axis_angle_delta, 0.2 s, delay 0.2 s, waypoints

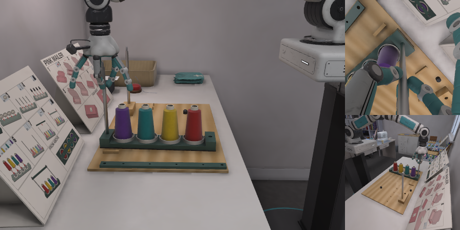R 763 89 212, 0 -1 -100, -15 -99 1, 11, tips 0 -13 146, 89 -29 145, 8 11 146, -8 11 147, -90 -29 144. Base. Camera 562 1058 471, -1 -94 -35, -100 1 1

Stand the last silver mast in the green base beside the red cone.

position: 0.0 0.0 2.7; rotation: -0.21 0.20 -0.96 0.1; gripper: 2.4; thumb: 0.0 -0.7 0.0; index: 1.8 -0.6 -1.1; middle: 0.3 0.4 0.1; ring: -0.5 0.6 -0.1; little: -1.8 -0.6 -1.1
base: 0.0 0.0 0.0
